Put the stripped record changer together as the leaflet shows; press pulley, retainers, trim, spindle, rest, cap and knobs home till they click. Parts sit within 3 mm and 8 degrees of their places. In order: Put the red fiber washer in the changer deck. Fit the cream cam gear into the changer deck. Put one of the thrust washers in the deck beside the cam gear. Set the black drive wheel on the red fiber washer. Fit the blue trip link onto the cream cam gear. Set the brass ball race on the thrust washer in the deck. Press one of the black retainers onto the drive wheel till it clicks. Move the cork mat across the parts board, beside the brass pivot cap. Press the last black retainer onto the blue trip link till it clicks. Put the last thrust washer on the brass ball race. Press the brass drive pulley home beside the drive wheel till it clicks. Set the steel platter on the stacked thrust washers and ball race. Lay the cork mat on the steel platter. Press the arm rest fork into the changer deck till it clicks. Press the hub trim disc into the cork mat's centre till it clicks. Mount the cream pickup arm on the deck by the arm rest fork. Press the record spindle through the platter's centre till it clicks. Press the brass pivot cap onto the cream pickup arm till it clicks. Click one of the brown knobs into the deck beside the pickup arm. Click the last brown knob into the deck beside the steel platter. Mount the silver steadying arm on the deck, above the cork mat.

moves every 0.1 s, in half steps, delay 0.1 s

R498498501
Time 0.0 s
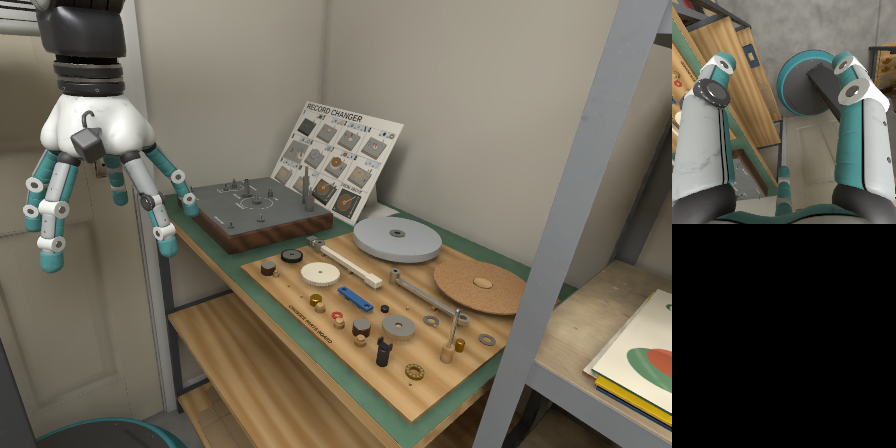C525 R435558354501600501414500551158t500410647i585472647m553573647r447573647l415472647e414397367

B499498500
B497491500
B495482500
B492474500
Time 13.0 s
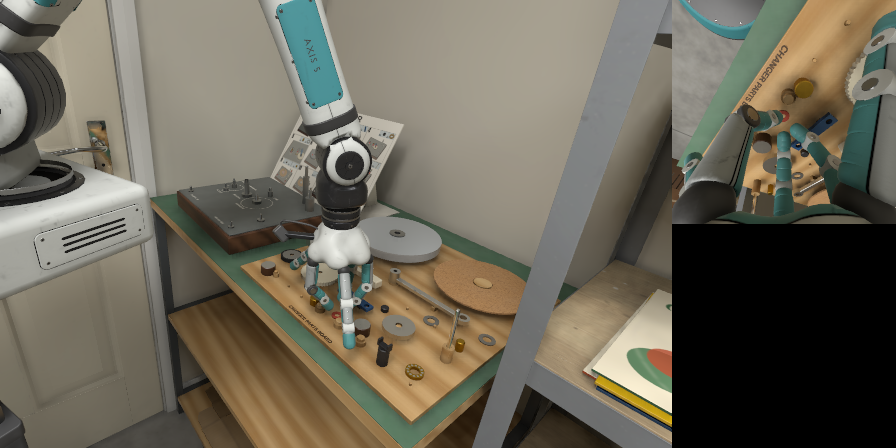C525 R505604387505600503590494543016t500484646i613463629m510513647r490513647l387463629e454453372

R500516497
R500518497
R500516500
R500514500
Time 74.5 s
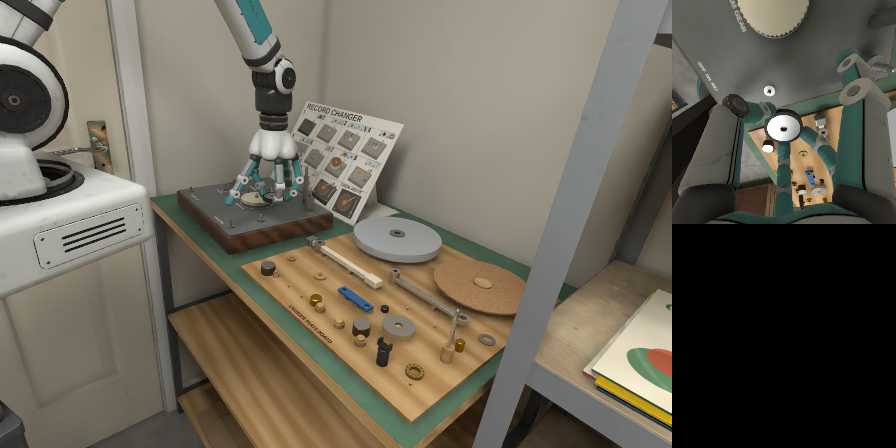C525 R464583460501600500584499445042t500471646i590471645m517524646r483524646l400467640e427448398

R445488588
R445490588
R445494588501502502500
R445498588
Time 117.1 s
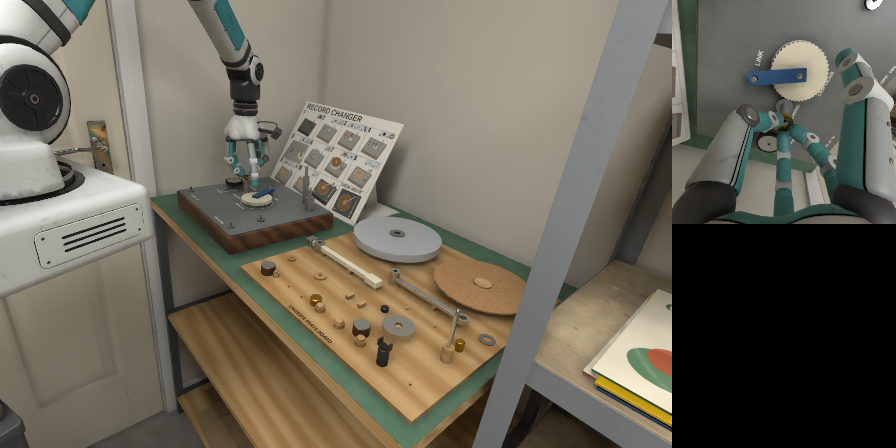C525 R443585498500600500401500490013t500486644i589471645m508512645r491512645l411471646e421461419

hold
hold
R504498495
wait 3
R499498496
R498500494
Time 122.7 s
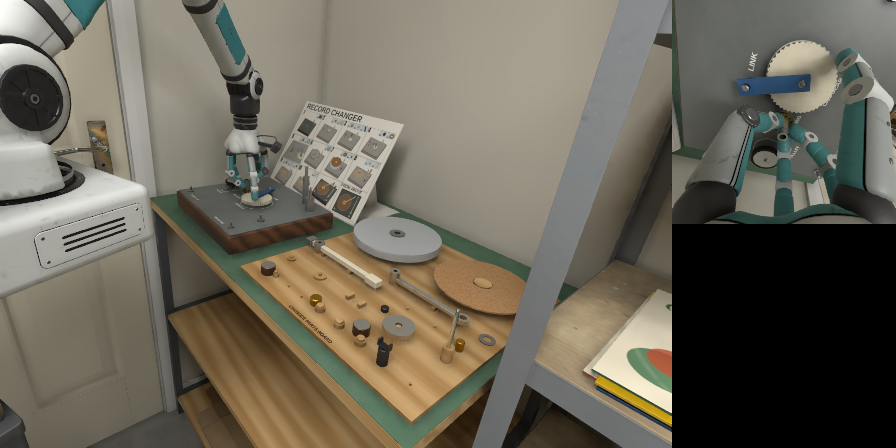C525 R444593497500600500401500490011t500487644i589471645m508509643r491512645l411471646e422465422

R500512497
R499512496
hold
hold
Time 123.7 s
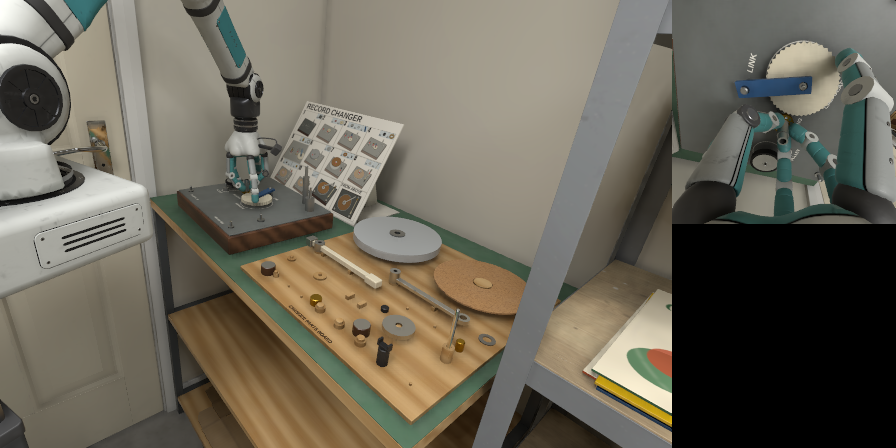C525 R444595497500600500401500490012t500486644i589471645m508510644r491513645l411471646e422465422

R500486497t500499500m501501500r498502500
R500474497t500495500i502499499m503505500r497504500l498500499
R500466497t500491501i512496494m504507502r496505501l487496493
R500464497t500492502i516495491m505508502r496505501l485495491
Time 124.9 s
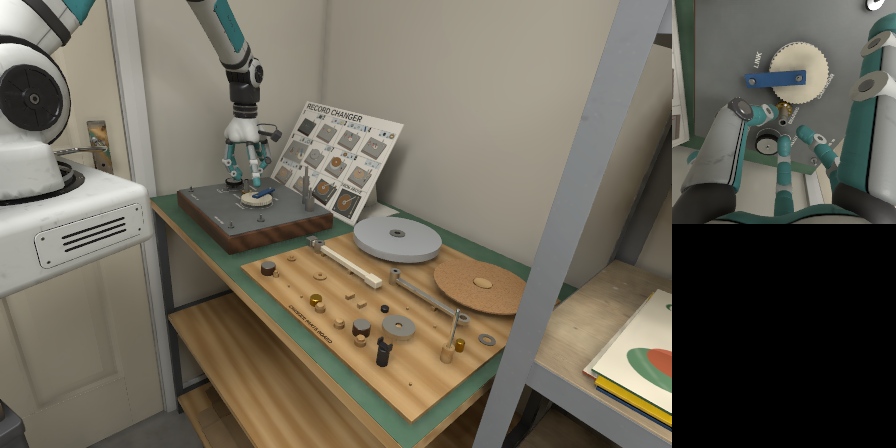C525 R444586497500600500401500490033t500475646i612464630m514520646r486520646l390465632e421461419

Rt500491504m506508504r494508504
Rt500471506m518525506r482525506
Rt500449503m529539503r470541503
Rt500448497m531542497r468544497
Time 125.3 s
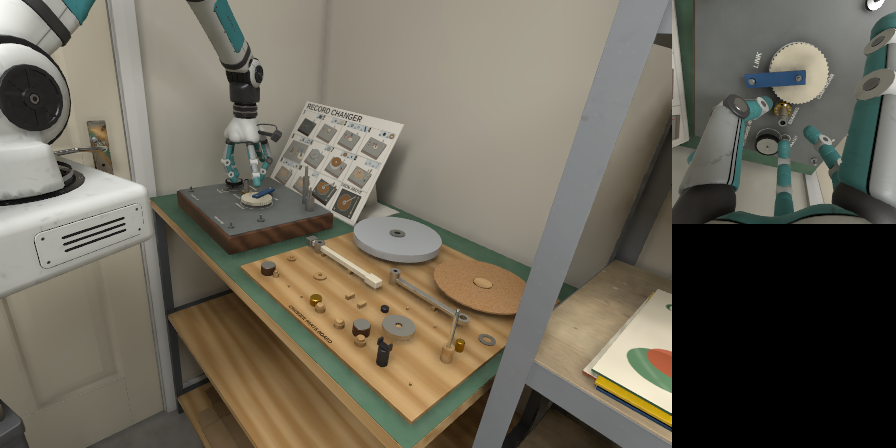C525 R444586497500600500401500490108t500436652i613464629m535549653r464550653l389464631e421461419

Rm523531494r477531494
Rt500481495
hold
Rm502503499r499502499
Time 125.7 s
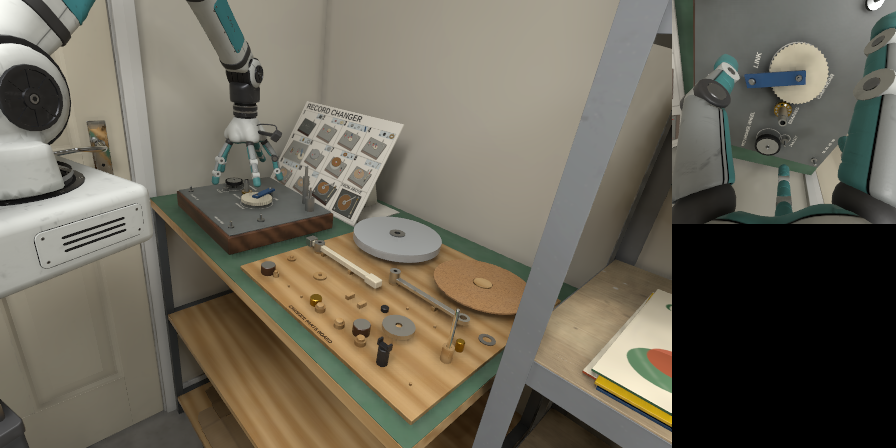C525 R444586497500600500401500490158t500409647i613464629m552572647r447572647l389464631e421461419

Rt500500499
R500496497t500504500m499499500r501499500l499499498
R501484494t500507500m497496500r503496500
R506470491500502500500t500509501m495493500r505494500
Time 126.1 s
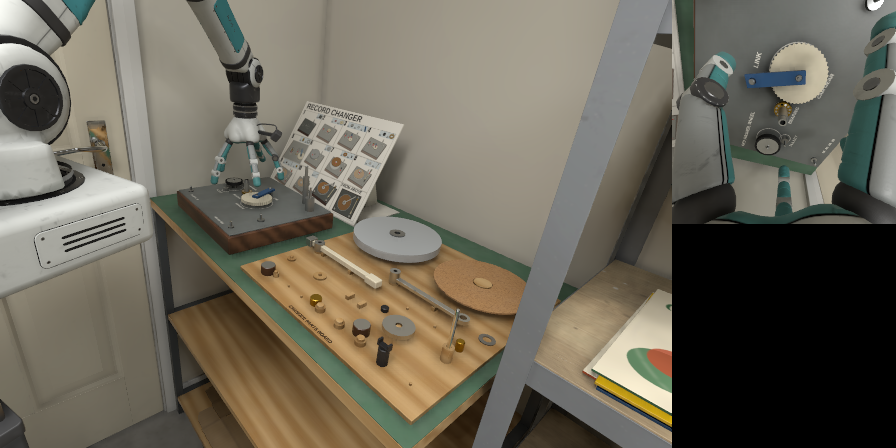C525 R444585497500600500401500490158t500413647i613464629m552571647r449571647l390464632e421461418

R517460478t500510500m494492499r506492499
R527456466500502500500t500510500m494492499r506492499
R534462454500504500500m494492499r506492499l496499496
R537470449500506500500t500505500m494492500r506492500
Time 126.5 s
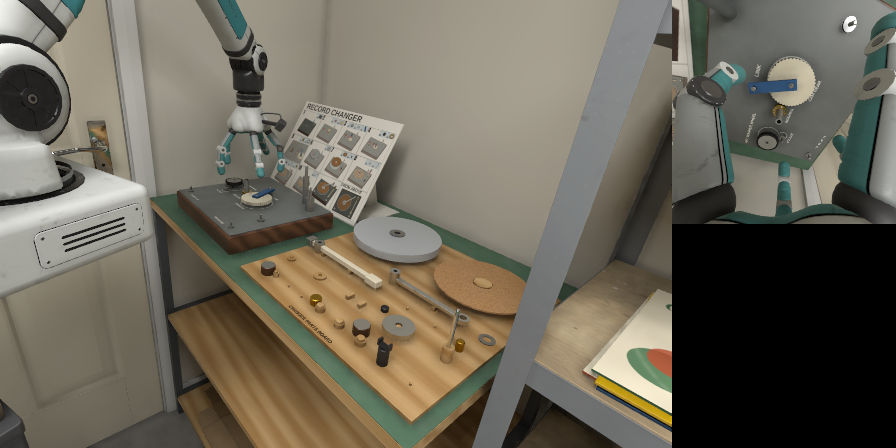C525 R448577491500600500400500492133t500425647i613464629m544560646r456560647l391464633e421455411

R541480447t500505500m494491500r506491500
R542486446500504500500t500506499m493491500r506491500
R542490446500506500500t500507500m493491500r507491500
R541492444498506501500t500508500m493491500r507491500
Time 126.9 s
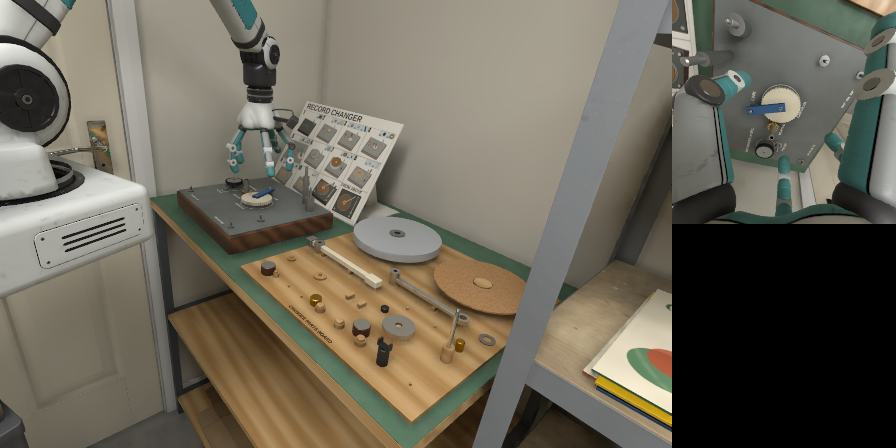C525 R457574480500600501400500496112t500432646i613464629m536550646r464550646l391465633e424451404

R541494444498504501500t500508500m493490500r507490500
R543496443499504498500t500508500m493490500r507490500
R544498444499506498500t500508500m493490499r507490499
R541498444500506500500t500508500m493491495r507490495
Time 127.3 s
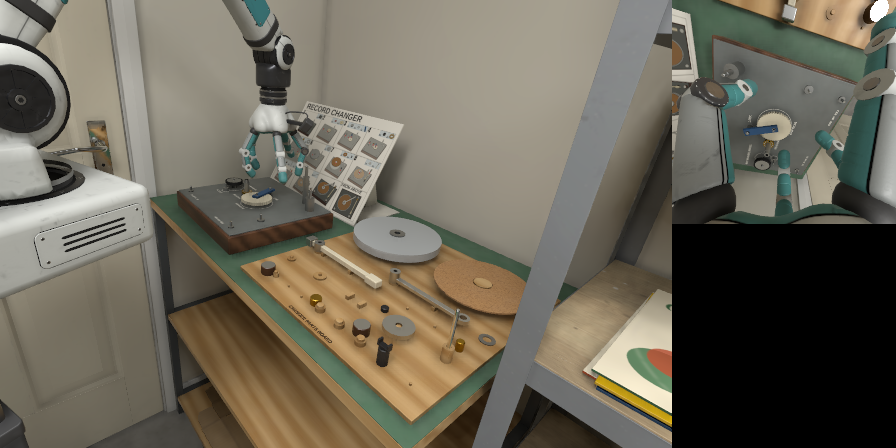C525 R466573468500600500400500499086t500442647i613464629m528538646r472539646l391465633e426448398

R541498444500504500500t500509500m493491491r507491491
R542500446500504500500t500510500m494491489r506491489
R542502446500506500500t500511497m494492491r506492491
R542500446499506498500t500511493m494492495r506492495
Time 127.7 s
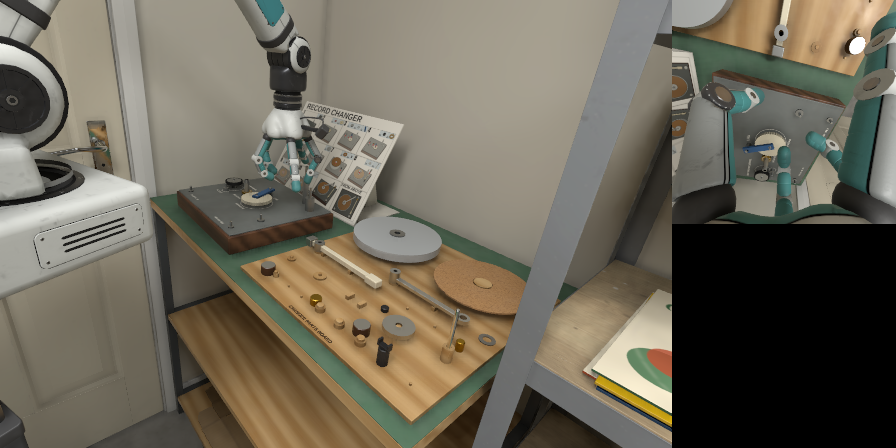C525 R477574455500600500400500504056t500456645i613464629m519526634r481526634l391465633e429447393

R541500444499506498500t500511490m494491498r506491498
R541502444t500510489m496495499r504495499
R541502444500504500500t500510492m497495499r503495499
R541504444500506500500t500510496m497496499r503496499
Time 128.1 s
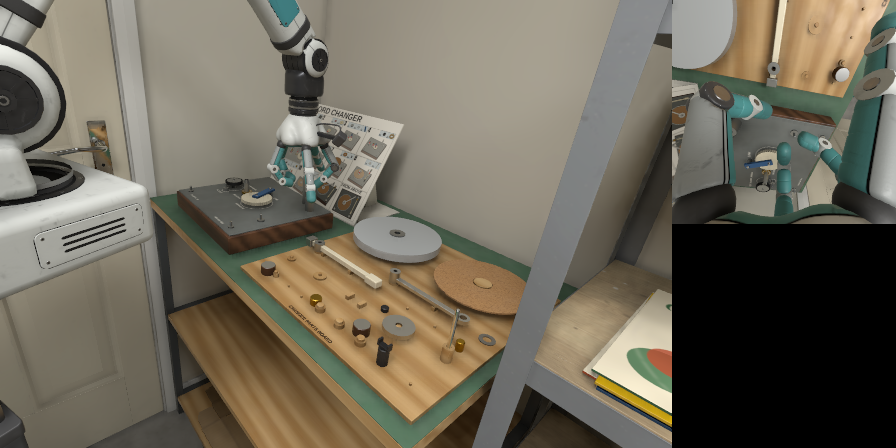C525 R486574444500600500400500507035t500470633i613464629m514519633r486519633l391465633e431446389

R542504446500506500500t500508499m498497500r502497500
R542504446499504498500t500506500
R541506444499504498500t500505500
R539506445500506500500t500502499m499499499r501499499
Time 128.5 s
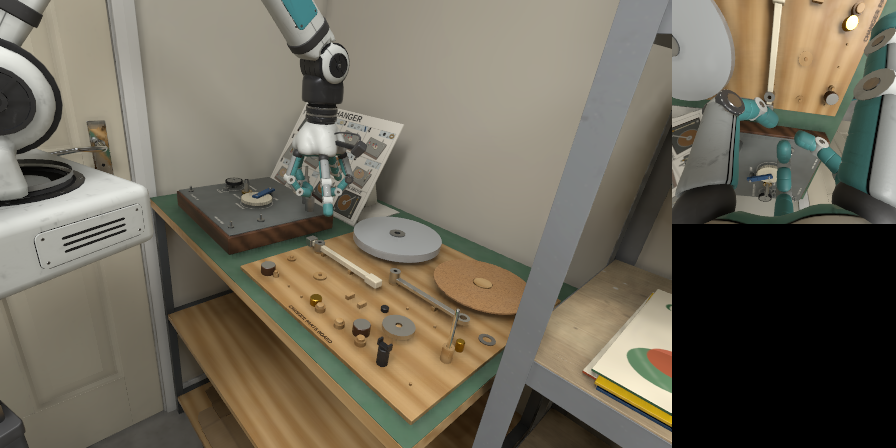C525 R495576432500600500401500511026t500478633i613464629m512517633r488516633l391465633e435446385

R539508445500506500500t500504498i497501503m497496498r503496498l498499498
R541508447499506498500t500502500i500500499m499500500r501500500l496499496
R541510447499504498500t500502499i499500501m499499499r501499499l496499497
R541512447500504500500t500500501i501499499m501502501r499502501
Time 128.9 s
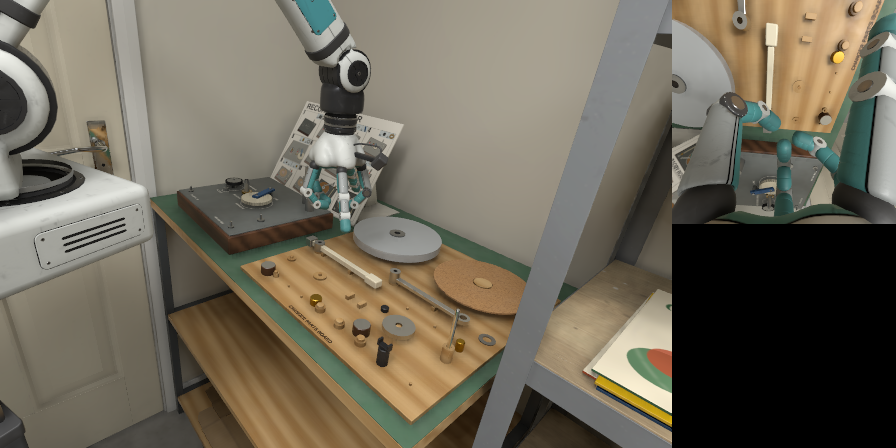C525 R504578421500600500401500515021t500480631i610464632m511515632r490515632l390464632e439447382

R539512445500506500500i503499497
R539514445499506498500i502499498m501501501l498499498
R538516446499504498500i501500499
R539520448500504500500i501500499
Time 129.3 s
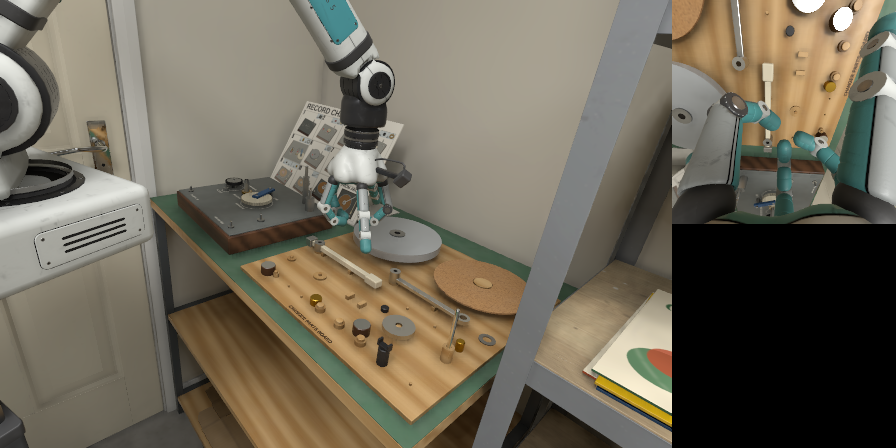C525 R512581412500600500402500518024t500480632i612463630m511516632r489516632l387463629e445449379

R537522449500506500500
R536526450
R534530451499504498500i502499498
R534534454499504498500
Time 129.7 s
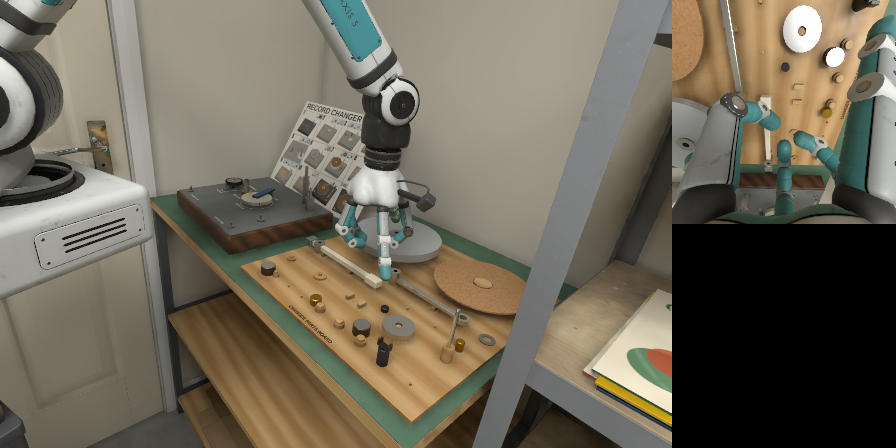C525 R520587401500600500402500521024t500480632i611464631m511516633r489516633l387463629e452453376

R530542459500504500500
R526548464500504500500i501500499
R520554473
R512556482500502497500
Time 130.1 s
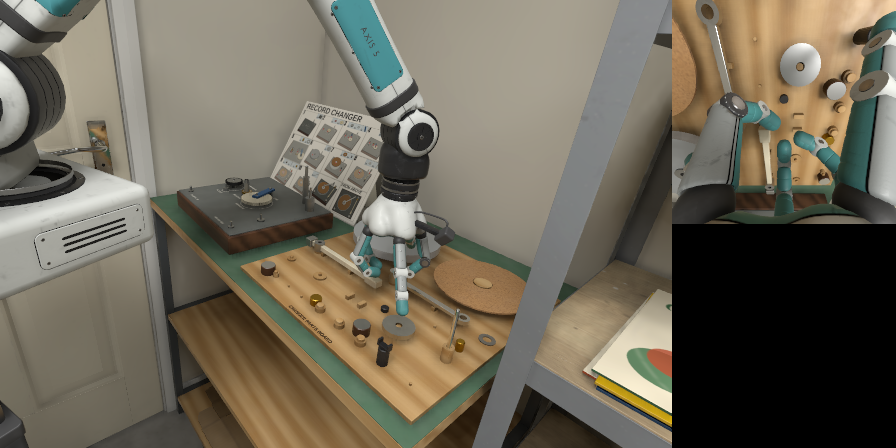C525 R526598394499600500403499524024t500480632i612464630m511516633r489516633l387463629e461459375

R505550489
R498538494
R498522497
R497508500
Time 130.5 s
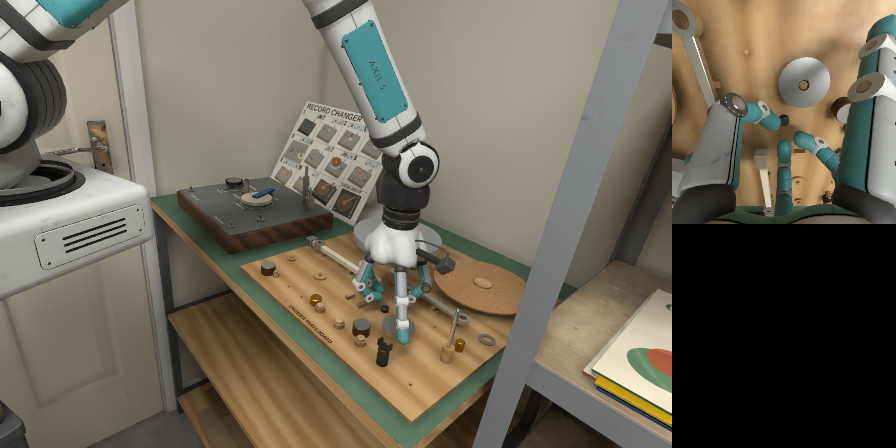C525 R527607392500600500403500524024t500480632i611464631m511516633r489516633l387463629e466464376

hold
R497498500
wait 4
R496498501
hold
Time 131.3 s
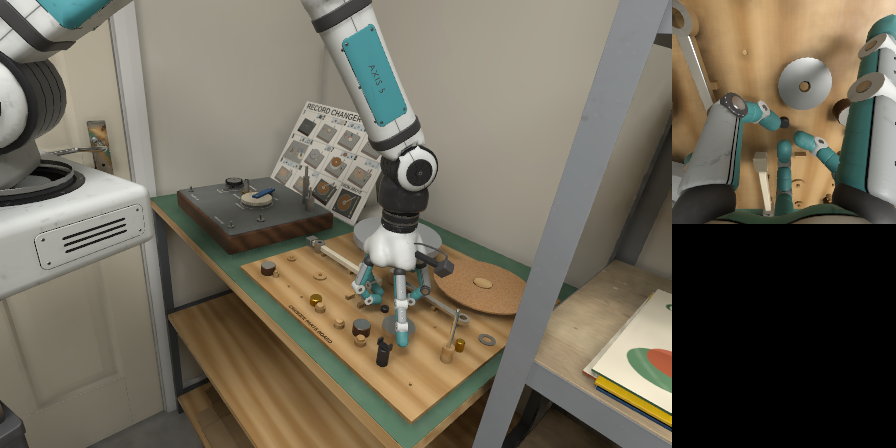C525 R527607393500600500403500524024t500480632i611464631m511516633r489516633l387463629e466464376

hold
hold
R497504500
R497512500
R497518500
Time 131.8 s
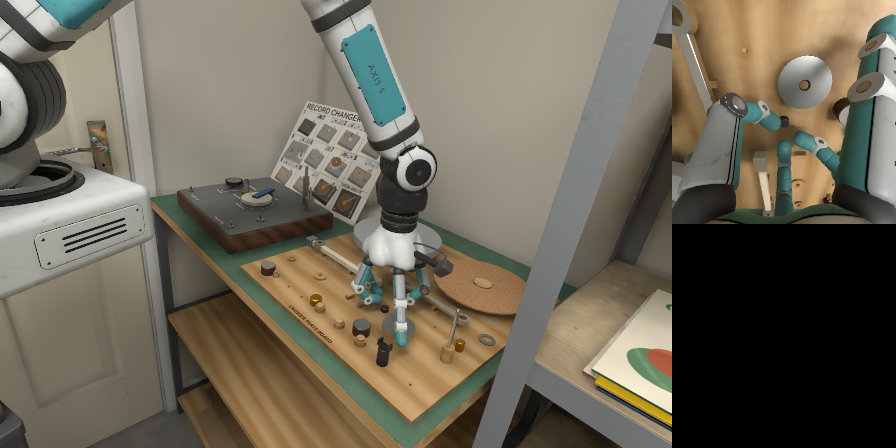C525 R526608393500600500403500524024t500480632i611464631m511516633r489516633l387463629e467465376

R499518498
R499514498
R499508498
hold
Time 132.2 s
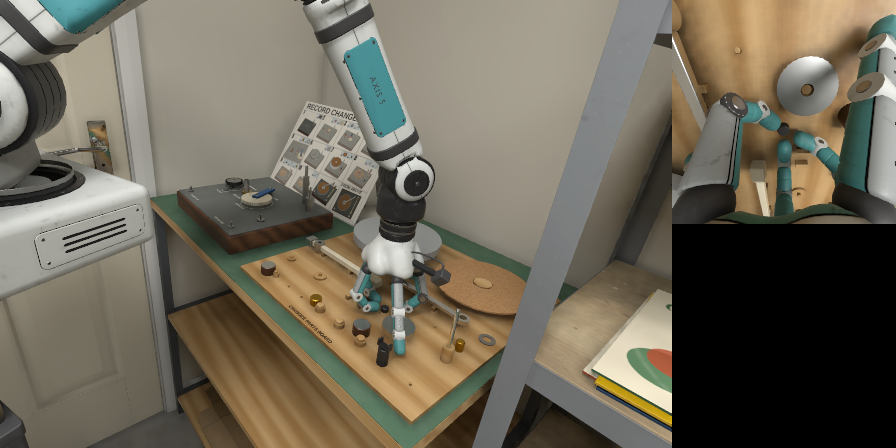C525 R527612393500600500403500524024t500480632i611464631m511516633r489516633l387463629e468467377

R497500500
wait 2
Rt500502500m499499500r501498500
Rt500505500m497496500r503496500
hold
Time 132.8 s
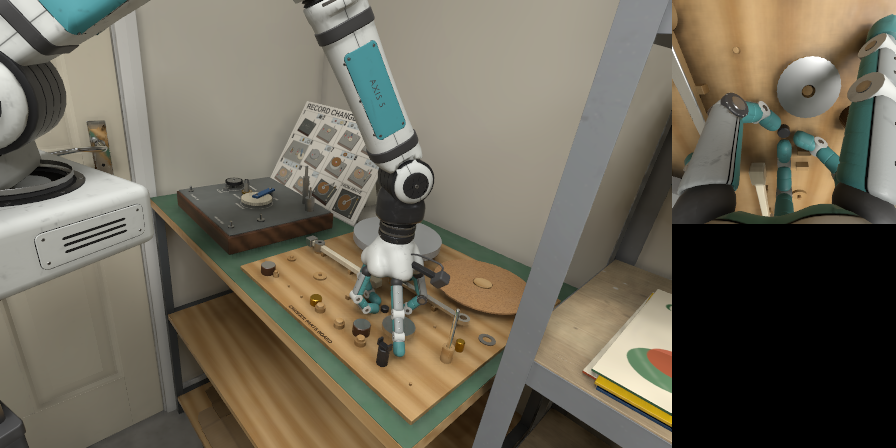C525 R527612393500600500403500524018t500483632i611464631m510514633r490514633l387463629e468467377

Rt500505500m497496500r503496500
Rt500505500m497496500r503496500
Rt500505500m497496500r503496500
Rt500501499m499499499r501498499
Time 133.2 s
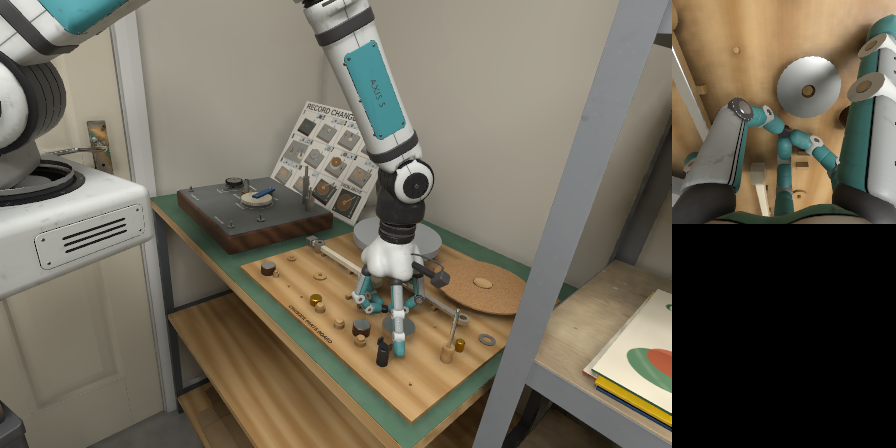C525 R527612393500600500403500524011t500487634i611464631m508511634r492511634l387463629e468467377

Rt500504496i499500501m498496496r502496496l502501502
Rt500507493i496501503m496494493r504494493l505502505
Ri493502506l506502506
Rt500508494i494502505m495494495r505494495l506502505
Rt500507495i494502505m496495496l507502506
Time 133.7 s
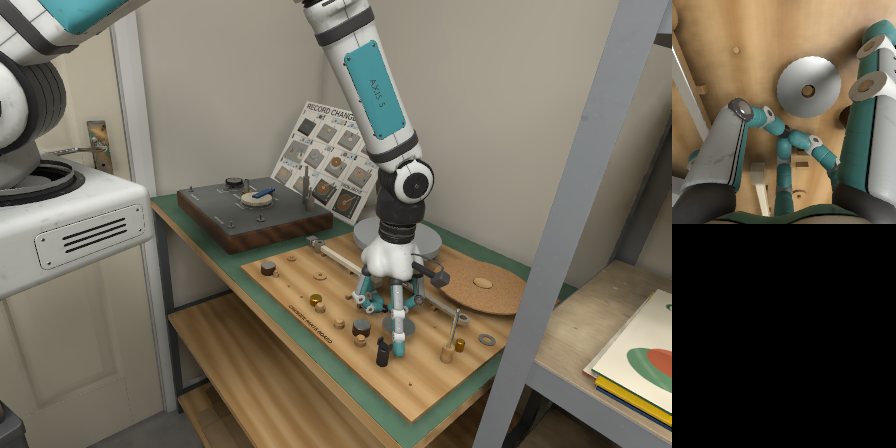C525 R527612393500600500403500524010t500487632i606465635m508510632r492511632l393465635e468467377

Ri494502505l506502505
hold
hold
R496492498
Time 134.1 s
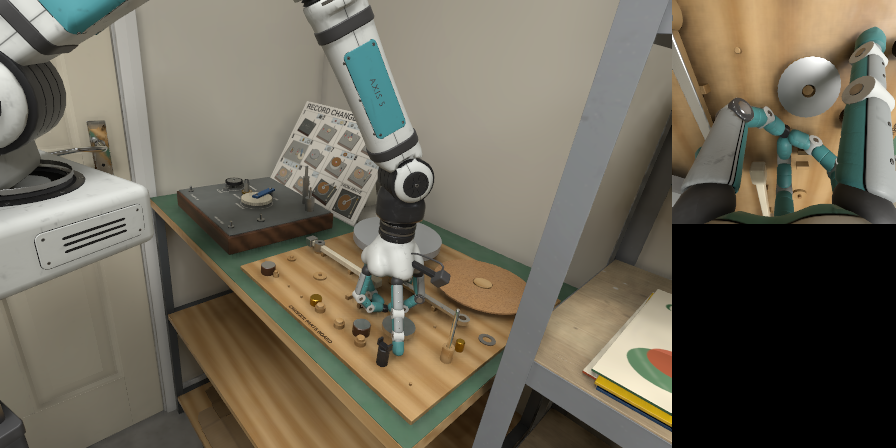C525 R527612393501600500403501524010t500487632i604466637m508510632r493511632l397466637e468467377

R496482498
R497466500
R495450503
R486428515
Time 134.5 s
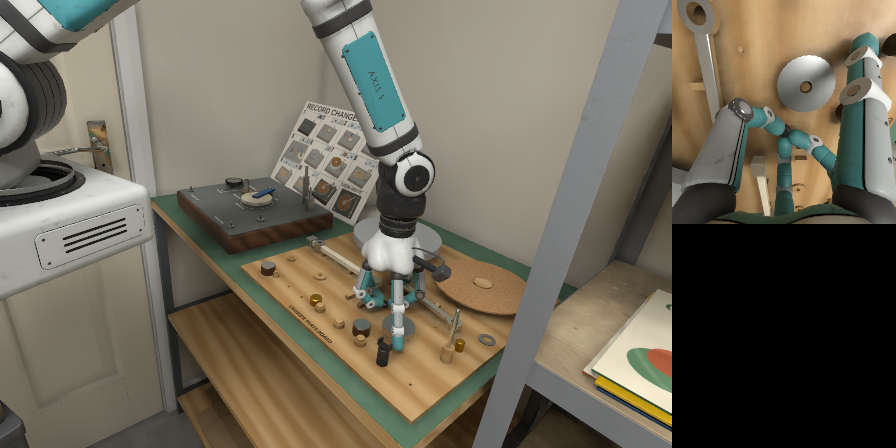C525 R526605393500600500403500524009t500487632i601467639m508510632r493510632l400468640e465463376

R477414526
R464412543
R453422555
R447434567
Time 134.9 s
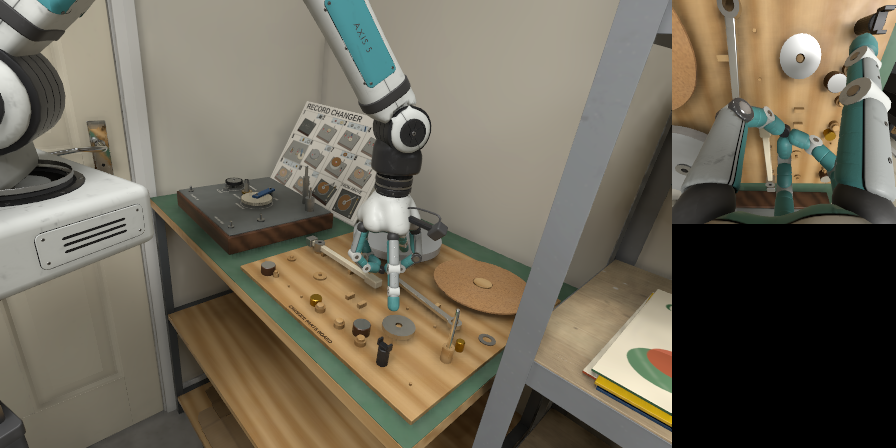C525 R521590400501600500403501524009t500487632i601467639m508510632r493510632l400468640e452452377

R443444572
R438454576
R438462578501502502500
R435470581t500508494i499500501m495496496r503494495l500500499
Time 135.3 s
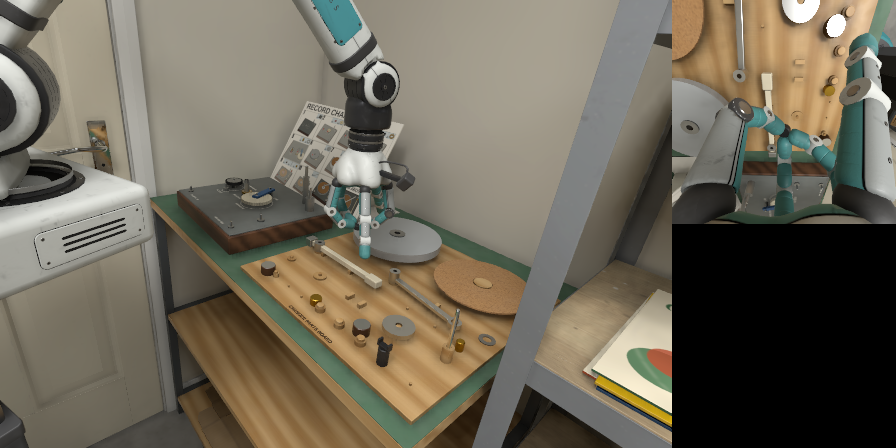C525 R508578416501600500403501525009t500487632i601467639m508510632r493510632l400468640e441447380

R435474581
R435480581
R433482582
R433486582
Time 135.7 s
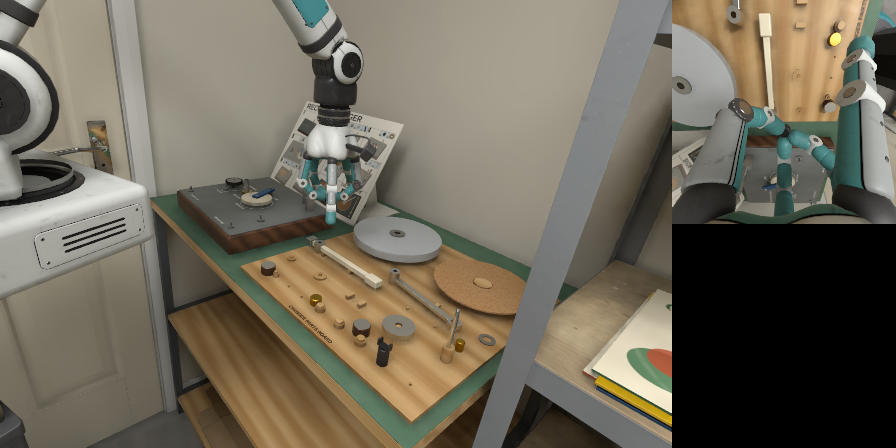C525 R494574434500600500403501525009t500487632i599468641m508510632r493510632l405469643e433445385

R433488582
R434492583501502502500
R434494583
R436496582
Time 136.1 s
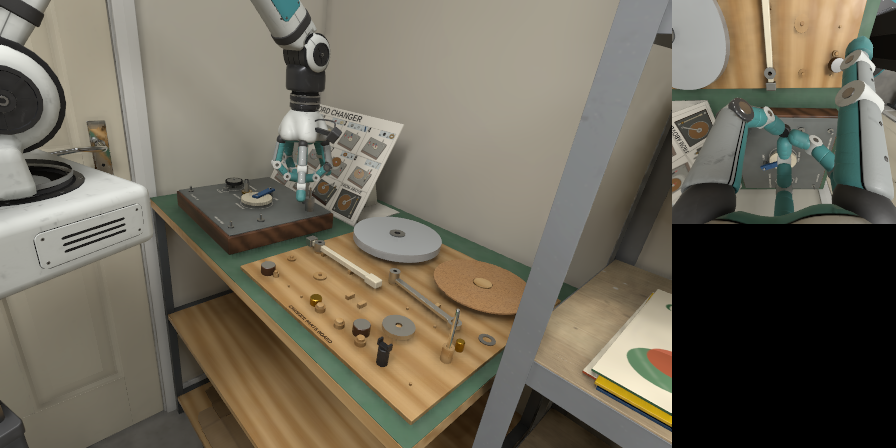C525 R480572452500600500404500526009t500487632i598468641m508510632r493511632l405469643e428446391

R435496581
R433498582
R433500582
R434502583
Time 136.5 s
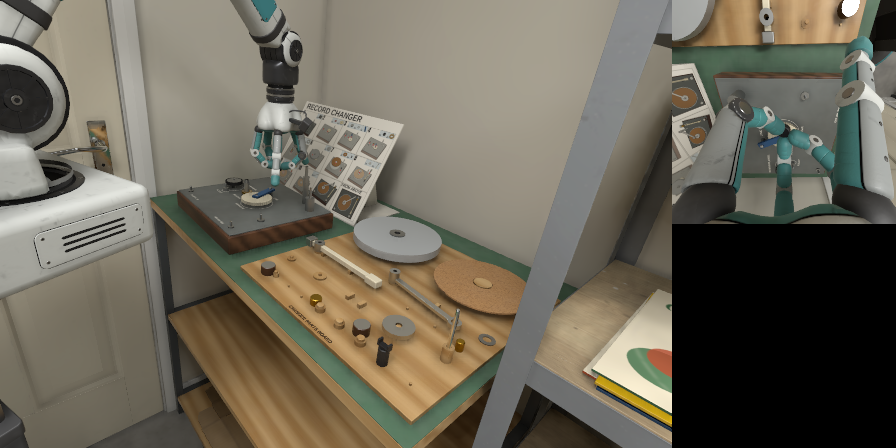C525 R463571472500600500404500526009t500487632i598468641m508510632r493511632l405469643e425449400

R436504582
R436506582500502500500m495496497
R435510581
R435516581
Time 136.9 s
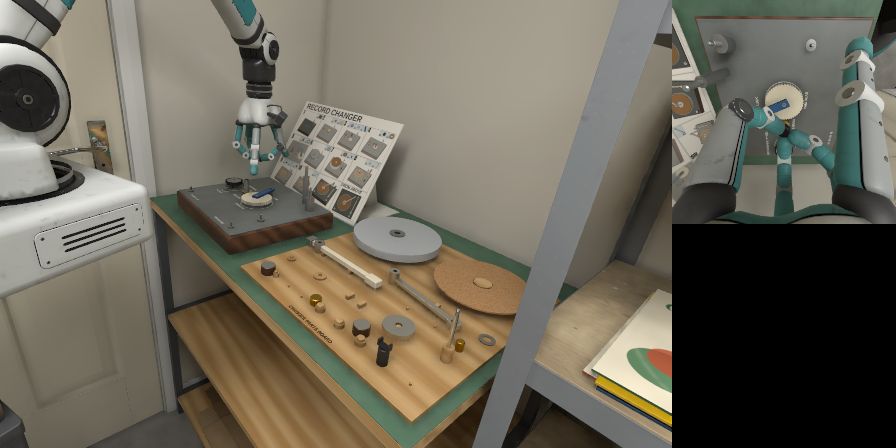C525 R451573488501600499404501527009t500487632i598468641m508510632r493511632l405469643e421454410

R438522578
R440532577
R443544572
R455558554
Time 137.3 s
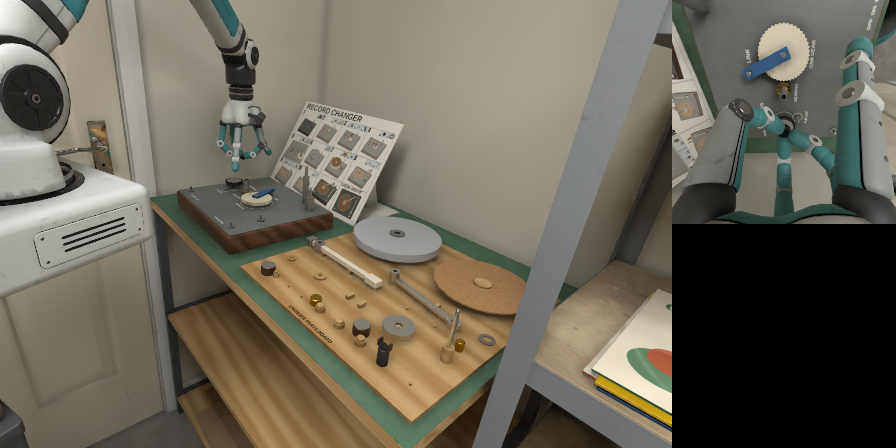C525 R437579506501600499404501527009t500487632i598468641m508510632r493510632l405469643e417464423

R471564535
R487554516
R497536502
R500518497
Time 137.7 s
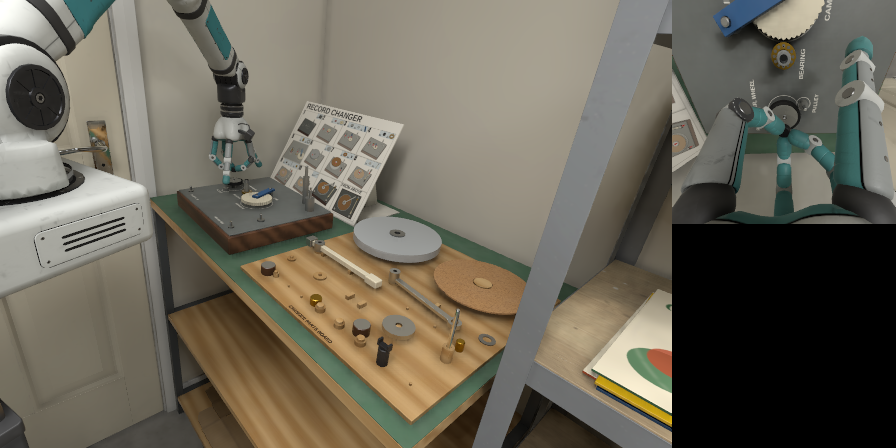C525 R431591513500600499404501527009t500487632i598468641m507510632r493510632l405469643e416472429

R502506496
R500500497
hold
hold
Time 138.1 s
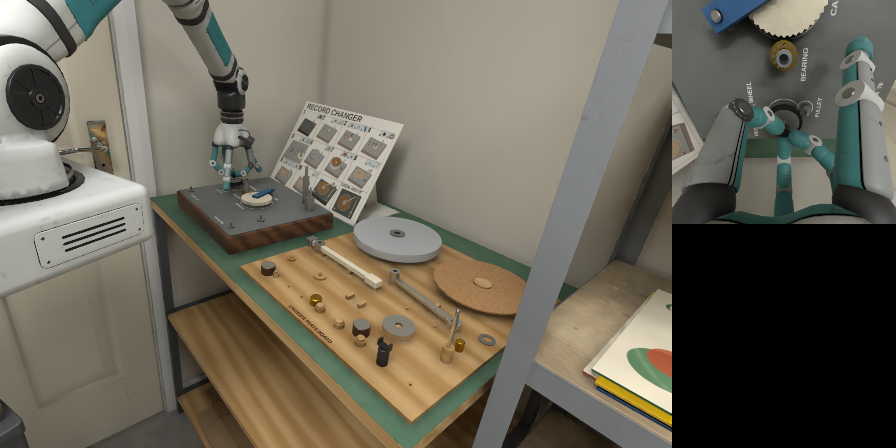C525 R431593513500600500404500527009t500487632i598468641m507510632r493510632l405469643e416473430

hold
R502498496
R504498495
hold
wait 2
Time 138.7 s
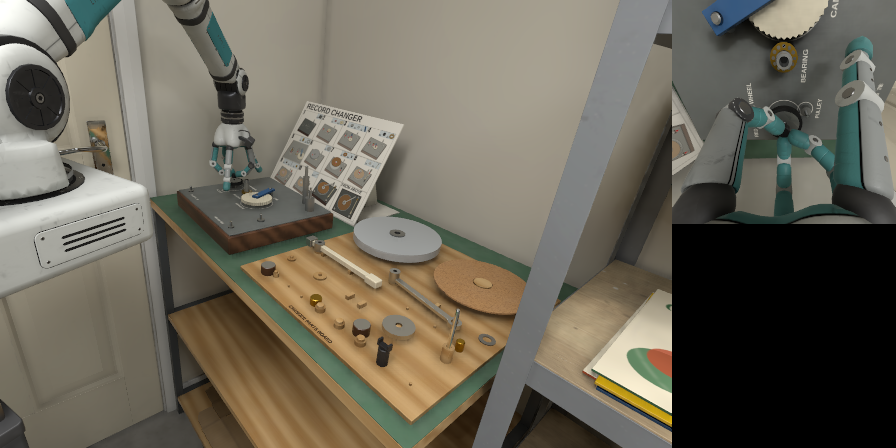C525 R432593512500600500404500527009t500487632i598468641m507510632r493510632l405469643e416473430

hold
R502500499
R502504499
R500506497
R500504497
R500504497
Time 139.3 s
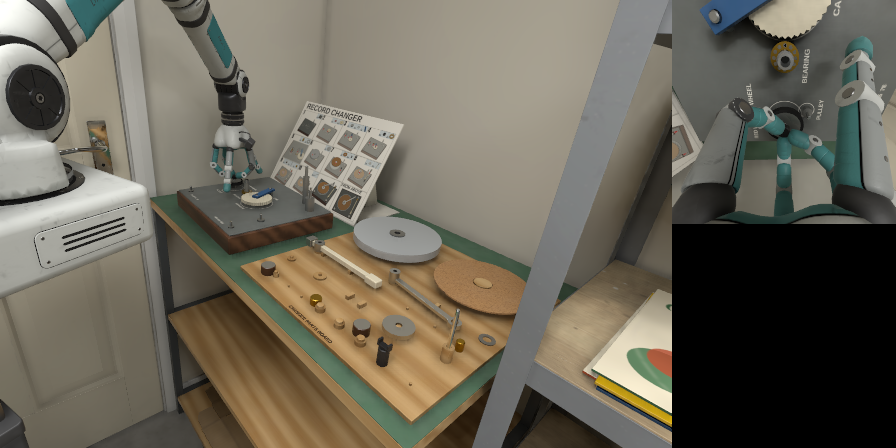C525 R432595513500600500404500527009t500487632i598468641m507510632r493510632l405469643e416474430

R500504497
hold
hold
R500504497
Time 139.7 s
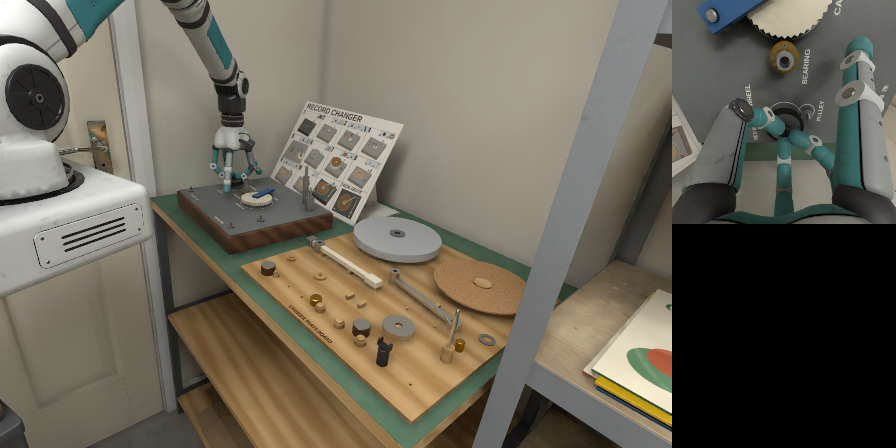C525 R432595513500600500404500527009t500488632i598468641m508510633r493511632l405469643e416474430

R500510497m494497496r504494495
R500514497
R500518497
hold
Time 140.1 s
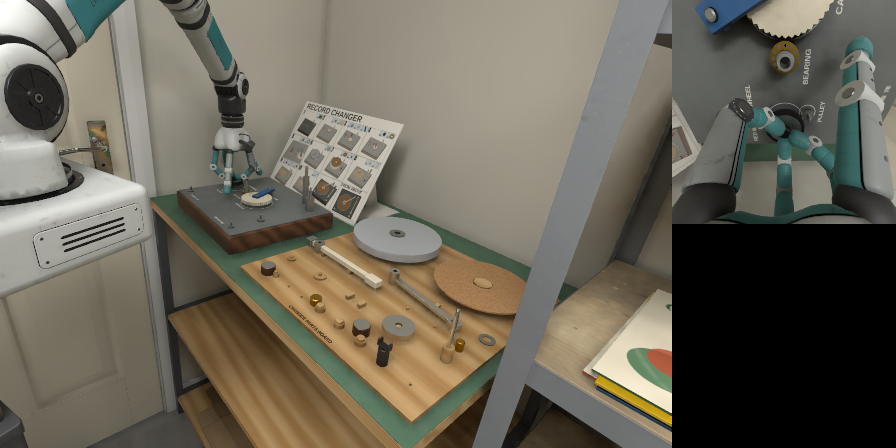C525 R432596513500600500404500527010t500488631i598468641m507512633r493511632l405469643e417475431

Rm495494496
Rt500506497m496492495
hold
hold
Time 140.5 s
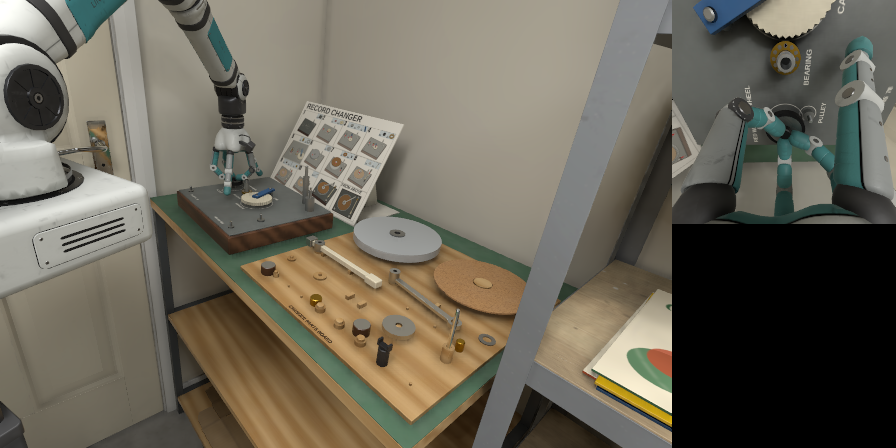C525 R432596513500600500404500527010t500488630i598468641m507512632r493511632l405469643e417475431

R499506496t500503499m498496498r502496498l498499499
R499498496t500501500i501500500m499500500r500500501l499500500
Rt500499500m500501500r500501500
R500498497r499501500
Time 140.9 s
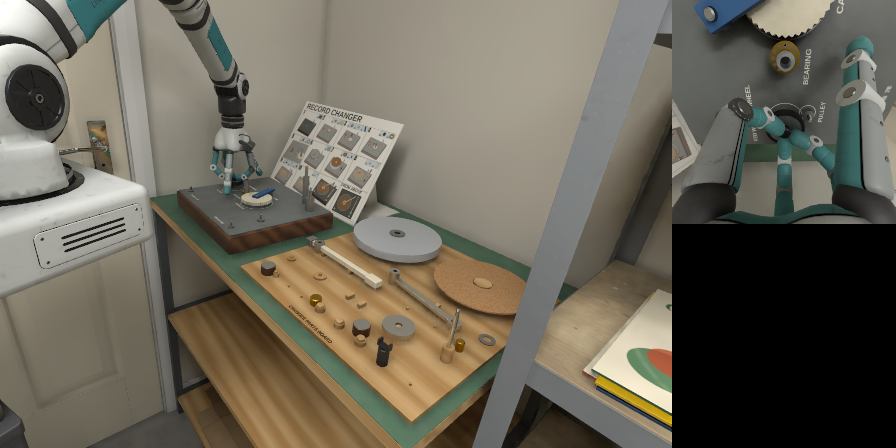C525 R432596513500600500404500527011t500487631i598468641m508512633r493512633l405469643e416474431

R500492497t500499499m500501499r499501499
R500482497t500498500m501502499r499501499l498499499
R500470497t500497501i502499499m502503500r498502500l496498497
R502464496i507498495m502502500l493498495
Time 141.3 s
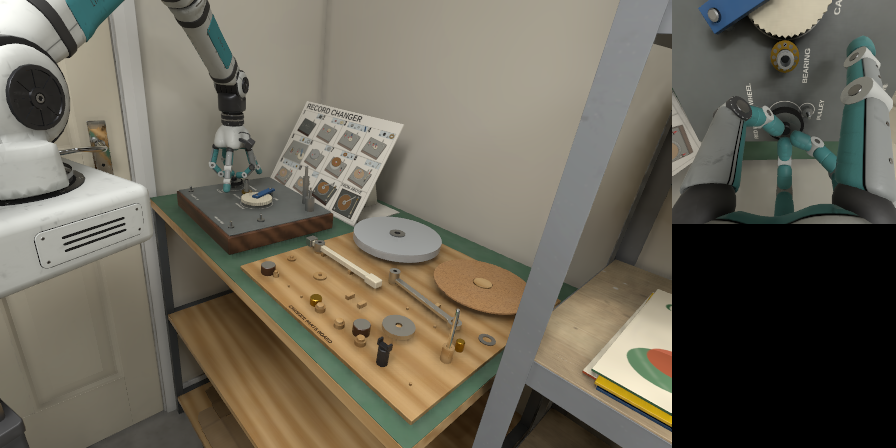C525 R432593513500600500404500527015t500485630i599468640m509514632r491513632l405469643e416473430

R500472497t500497502i510497493l488496491
R500484497i507498494m501500500l487496490
Ri506498495r499500500l490497492
Rl493498494
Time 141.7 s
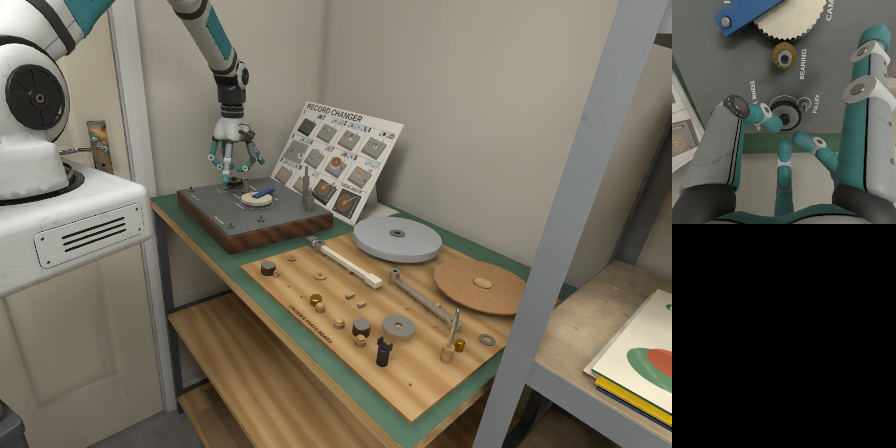C525 R432589513500600500404500527019t500483632i606466635m510515632r490514632l392465633e416471428

hold
Ri504499496l497499497
Rt500499501i503499497m500500501r499501501
Rt500486508i503499497m508510508r492511508
Rt500454515m527537516r473537516
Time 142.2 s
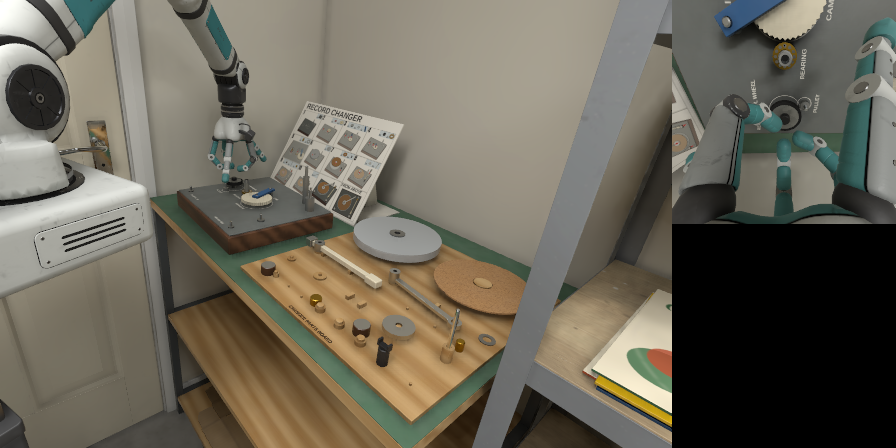C525 R432589513500600500404500527021t500482633i609465632m511515633r489515633l388464630e416471428

Rt500428507m543560508r457560508
Rt500425491m548566490r452566490l500500499
Rt500447482i502499497m534546482r467546482
Rt500473485i502499497m520526482r481527482
